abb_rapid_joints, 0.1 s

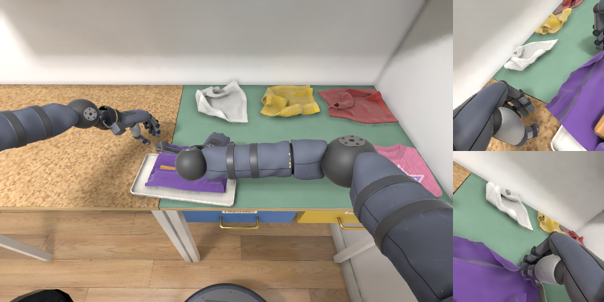R joints 69 -1 -101 85 -160 98 -68, 541 71 846, 26 -8 -96, 91 -33 27, 0, tips 14 43 125, 22 54 127, 4 52 126, -13 47 122, -27 49 109. L joints 79 62 -105 87 106 -23 -16, 588 297 854, 3 -18 -98, -86 49 -12, 20, tips 15 -29 124, 21 -64 125, 4 -64 125, -13 -64 122, -27 -67 109. Torso joints 697. Base. Head 5 52. Camera 125 6 1401, 61 5 -79, 9 -100 0
T_ROB_R: MoveAbsJ [68.7,-1.5,-100.8,85.1,-159.9,98.2,-67.8], vmax, fine, tool0;
T_ROB_R: g_MoveTo 0.0;
T_ROB_R: Set_thumb [14.2,43.3,125.4];
T_ROB_R: Set_index [21.5,54.3,126.7];
T_ROB_R: Set_middle [4.2,52.3,126.4];
T_ROB_R: Set_ring [-12.8,46.7,121.8];
T_ROB_R: Set_little [-27.4,49.2,109.0];
T_ROB_L: MoveAbsJ [79.5,61.9,-104.8,87.5,106.4,-23.4,-16.1], vmax, fine, tool0;
T_ROB_L: g_MoveTo 20.2;
T_ROB_L: Set_thumb [14.9,-28.9,124.4];
T_ROB_L: Set_index [21.1,-64.1,125.2];
T_ROB_L: Set_middle [4.2,-64.1,125.2];
T_ROB_L: Set_ring [-12.6,-64.4,121.9];
T_ROB_L: Set_little [-27.3,-66.5,108.8];
Set_torso [696.5];
Set_base [0.0,0.0,0.0];
Set_head [4.9,51.9];

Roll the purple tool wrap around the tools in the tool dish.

T_ROB_R: MoveAbsJ [71.9,2.1,-102.0,88.4,-156.1,91.7,-68.0], vmax, fine, tool0;
T_ROB_R: Set_thumb [17.4,68.8,115.2];
T_ROB_R: Set_index [19.9,36.7,120.1];
T_ROB_R: Set_middle [4.7,44.8,122.8];
T_ROB_R: Set_ring [-12.8,46.6,121.8];
T_ROB_L: MoveAbsJ [79.4,61.8,-104.8,87.5,106.4,-23.4,-16.1], vmax, fine, tool0;
T_ROB_L: Set_index [21.2,-64.3,125.1];
T_ROB_L: Set_middle [3.4,-63.4,125.3];
T_ROB_L: Set_ring [-12.6,-64.4,121.8];
T_ROB_L: Set_little [-27.2,-65.8,108.9];
